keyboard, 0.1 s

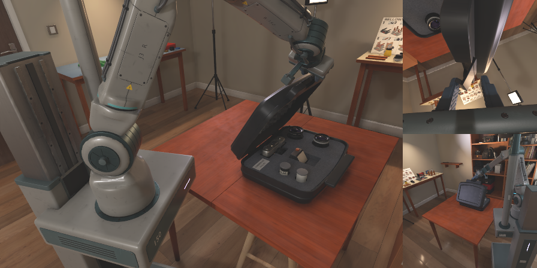R 328 242 770, 38 61 70, -69 -32 65, 36. Base. Camera 1342, -3 49 87, 100 7 0

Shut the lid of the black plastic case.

> d14 f14 s13 i2 j2 z7
